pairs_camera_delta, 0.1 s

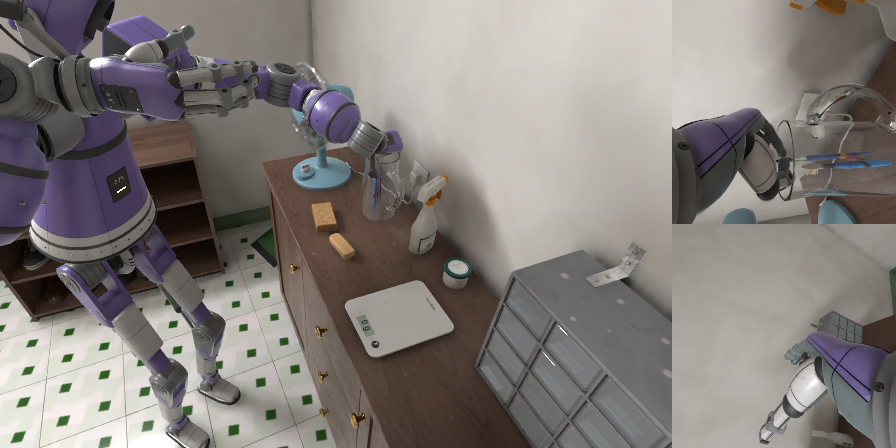R -145 -207 497, 66 -57 49, 75 56 -36, 96, tips 15 -12 123, 21 106 124, 4 106 125, -13 107 122. L 132 -203 1209, -20 11 97, -92 33 -23, 0, tips 18 -36 106, 19 -54 108, 7 -43 71, -10 -41 63. Camera 820, 0 -77 -64

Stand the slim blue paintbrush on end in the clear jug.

R: position x=+0 y=+0 z=+0 | L: position x=+0 y=+0 z=+0 grip=+5 thumb thumb_x=+0 thumb_y=+5 thumb_z=+1 index index_x=-1 index_y=-7 index_z=+0 middle middle_x=+0 middle_y=+0 middle_z=+1 ring ring_x=+0 ring_y=-1 ring_z=+0
